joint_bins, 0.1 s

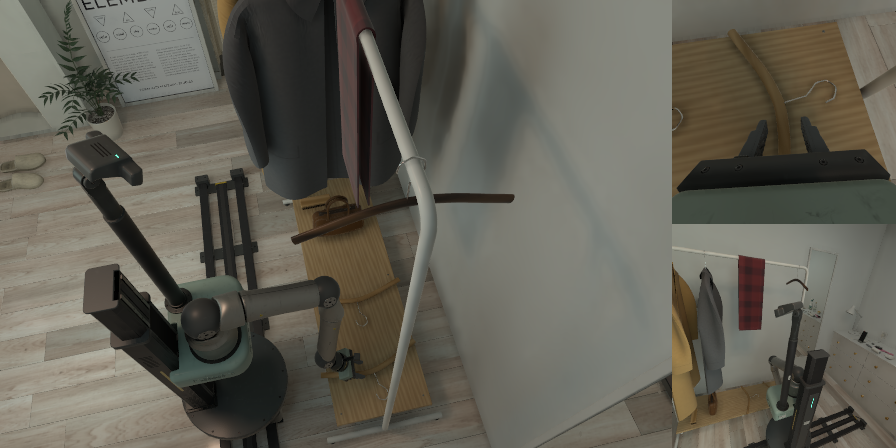R joints -10 102 -14 93 1 -48 21, 492 -59 69, 57 -8 -82, -9 -100 4, 47. Torso joints 328. Base. Camera 354 -625 2085, 8 52 -85, 98 -20 -4

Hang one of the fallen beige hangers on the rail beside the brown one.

130 135 129 118 127 131 128 110 128 128 128 128
